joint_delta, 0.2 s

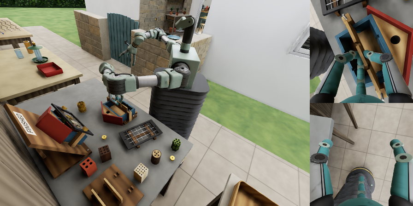R joints 106 63 -100 127 -139 99 -1, 492 -318 198, 46 -10 -88, -73 -60 -32, 142, tips 0 -82 147, 71 41 147, -71 41 147. L joints 90 31 -100 95 -129 136 71, 425 218 94, -39 32 -86, 56 83 5, 2, tips 0 13 146, 6 -4 145, -4 -5 145. Torso joints 353. Base. Camera 179 963 738, -1 -78 -63, -99 -8 11

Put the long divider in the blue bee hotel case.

R503499501499503503497500t500500500m500500500 L469499511493477495502517t500477487i476515480m524516479 T497 B500500500
